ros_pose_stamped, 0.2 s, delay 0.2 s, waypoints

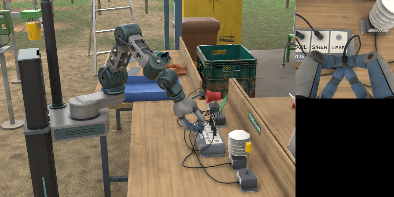R 520 -311 124, 48 -11 -87, -76 -56 -34, 7, tips 0 -19 156, 19 0 156, 0 8 151, -10 0 152. Base. Camera -72 -1852 847, 22 92 -33, 97 -25 -4
pose: {position: {x: 0.5201, y: -0.3109, z: 0.1238}, orientation: {x: -0.849, y: 0.465, z: -0.244, w: 0.066}}
gripper: {position: 0.0075}
thumb: {thumb_x: 0.0000, thumb_y: -0.0188, thumb_z: 0.1558}
index: {index_x: 0.0192, index_y: 0.0000, index_z: 0.1562}
middle: {middle_x: 0.0000, middle_y: 0.0077, middle_z: 0.1515}
ring: {ring_x: -0.0097, ring_y: 0.0000, ring_z: 0.1519}
base: {forward: 0.0000, left: 0.0000, turn_left: 0.000}

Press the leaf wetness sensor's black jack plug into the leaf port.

pose: {position: {x: 0.5895, y: -0.3068, z: 0.0972}, orientation: {x: -0.817, y: 0.453, z: -0.343, w: 0.099}}
gripper: {position: 0.0000}
thumb: {thumb_x: 0.0000, thumb_y: 0.0018, thumb_z: 0.1441}
index: {index_x: -0.0134, index_y: 0.0000, index_z: 0.1343}
middle: {middle_x: 0.0000, middle_y: -0.0135, middle_z: 0.1359}
ring: {ring_x: 0.0119, ring_y: 0.0000, ring_z: 0.1362}
